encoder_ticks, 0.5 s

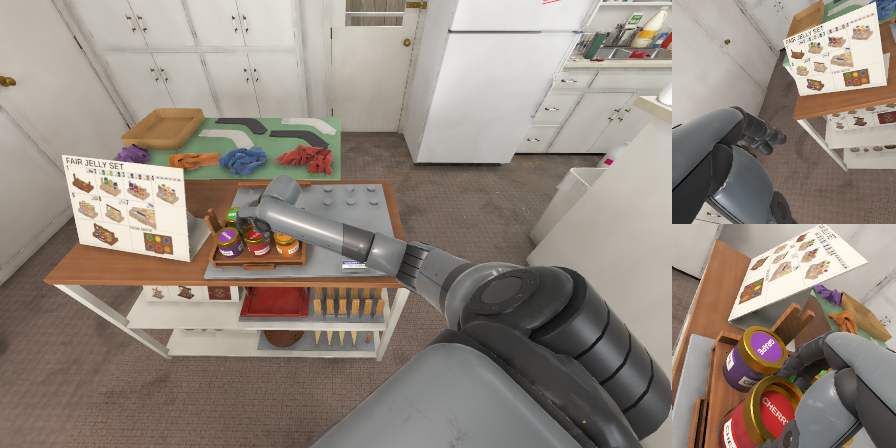R joints 31 32 -33 89 36 -56 12, 672 -137 128, 8 5 -100, 89 44 10, 62, tips 16 7 124, 27 86 125, 6 87 125, -14 43 56. L joints -3 65 43 133 77 -103 25, 416 421 445, 0 0 -100, -100 0 0, 96, tips 17 13 122, 29 -106 123, 6 -107 125, -18 -107 121. Torso joints 736. Base. Head -35 46. Camera 117 -46 692, 57 -40 -72, -57 -82 0
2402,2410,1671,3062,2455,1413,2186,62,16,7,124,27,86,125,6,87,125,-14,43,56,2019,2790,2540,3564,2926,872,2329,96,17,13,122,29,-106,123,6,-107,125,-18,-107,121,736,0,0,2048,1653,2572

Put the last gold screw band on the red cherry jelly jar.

2433,2401,1646,3035,2442,1369,2191,47,17,23,123,27,78,125,6,77,123,-13,43,57,2019,2790,2541,3565,2926,871,2329,96,17,13,122,29,-106,123,6,-107,125,-18,-107,121,736,0,0,2048,1654,2572
